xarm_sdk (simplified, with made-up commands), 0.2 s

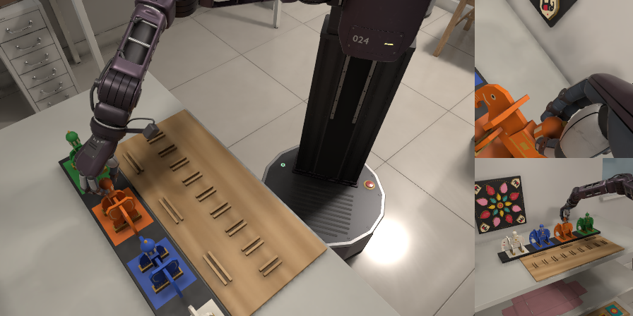R 592 -464 924, -1 -4 -100, 94 -35 1, 15, tips 13 26 104, 21 53 105, 5 55 105, -8 36 48, -18 34 44. Base. Camera 909 -85 1536, -59 -19 -79, -29 96 -1
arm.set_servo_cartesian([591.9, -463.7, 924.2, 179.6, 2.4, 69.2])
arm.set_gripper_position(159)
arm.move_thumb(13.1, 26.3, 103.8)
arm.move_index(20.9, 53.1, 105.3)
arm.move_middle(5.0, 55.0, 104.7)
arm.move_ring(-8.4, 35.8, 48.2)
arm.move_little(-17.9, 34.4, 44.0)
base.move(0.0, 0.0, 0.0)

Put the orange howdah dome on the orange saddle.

arm.set_servo_cartesian([590.7, -464.1, 918.2, 179.9, 2.0, 69.3])
arm.set_gripper_position(6)
arm.move_thumb(16.2, 54.6, 90.9)
arm.move_index(18.0, 37.6, 99.0)
arm.move_middle(4.6, 40.0, 97.5)
arm.move_ring(-8.4, 36.2, 47.1)
arm.move_little(-17.8, 35.3, 43.3)
